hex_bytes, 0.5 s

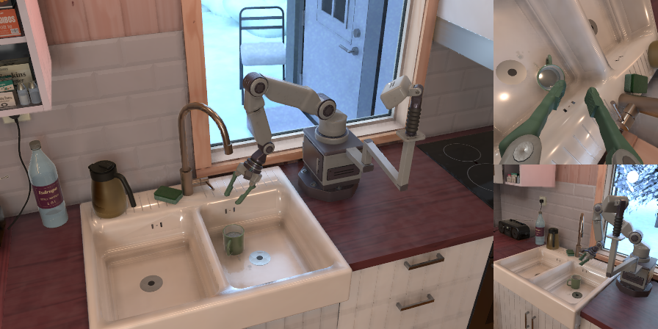R -68 1080 1514, -54 80 -25, -78 -37 51, 34. Camera 1303, -1 53 85, 100 2 0

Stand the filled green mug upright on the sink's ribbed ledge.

6855D4A298B96FDE20000
